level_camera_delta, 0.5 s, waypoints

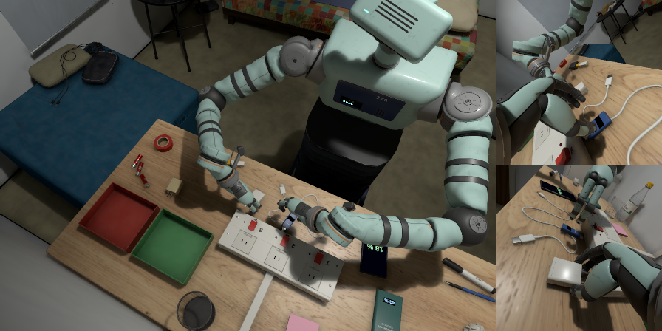R 8 863 385, 22 97 14, 55 -1 -84, 22, tips 5 24 103, 22 63 105, 5 54 105. L 124 821 330, -9 99 15, 78 16 -60, 38, tips 12 -14 105, 20 -64 106, 5 -65 106. Camera 881, 0 86 51, 100 0 0

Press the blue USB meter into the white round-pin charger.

R501503500500500500504t500498500i500502500m500503500 L500500500500500500499t500501499i500500500m500500500
